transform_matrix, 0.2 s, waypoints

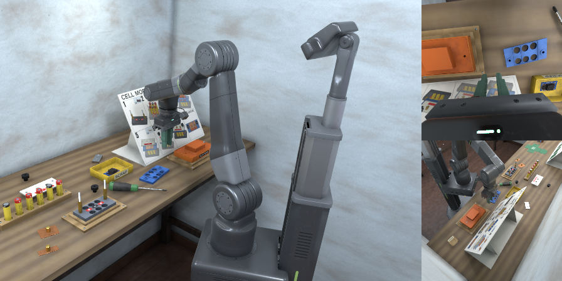R 383 -328 912, -1 0 -100, 41 91 0, 20. Base. Camera 15 1059 1587, 12 -90 -41, -98 -17 8
matrix: -0.912 0.411 -0.006 0.383 0.411 0.912 -0.002 -0.328 0.005 -0.004 -1.000 0.912; gripper: 0.020
base: 0.000 0.000 0.000

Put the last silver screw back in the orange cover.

matrix: -0.912 0.411 -0.002 0.419 0.411 0.912 0.003 -0.283 0.003 0.002 -1.000 0.913
